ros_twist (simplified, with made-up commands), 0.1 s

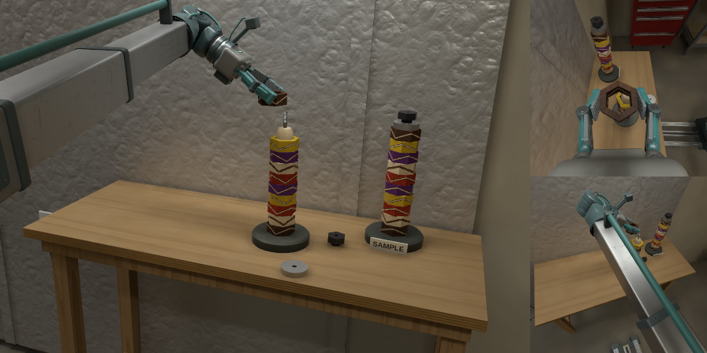R 1013 -57 325, 5 -82 -56, -100 -5 0, 55. Camera -42 -410 506, 90 31 -31, 34 -94 3

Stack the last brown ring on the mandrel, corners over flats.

twist: {linear: {x: -0.038, y: -0.064, z: 0.000}, angular: {x: 0.00, y: 0.03, z: -0.11}}
gripper: {position: 0.046}
